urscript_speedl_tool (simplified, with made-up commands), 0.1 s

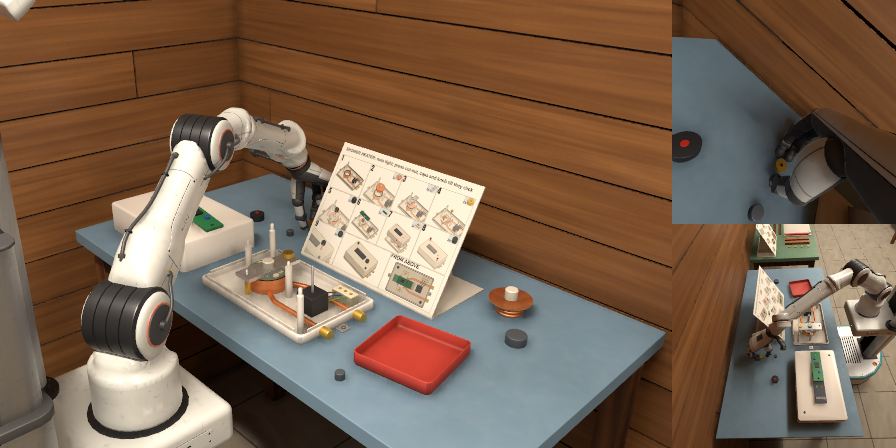R -57 763 1742, -1 100 0, 59 1 81, 34, tips 22 39 176, 34 93 178, 9 94 178, -14 57 94, -30 56 84. Base. Camera 787, 1 41 91, 100 -2 0

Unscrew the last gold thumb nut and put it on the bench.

speedl(in_tool([0.002, -0.001, -0.075, 0.00, 0.00, 0.00]), a=5)
rq_move(193)
set_thumb([0.000, 0.000, 0.000])
set_index([0.000, 0.000, 0.000])
set_middle([0.000, 0.000, 0.000])
set_ring([0.000, 0.000, 0.000])
set_little([0.000, 0.000, 0.000])
set_base([0.000, 0.000, 0.00])
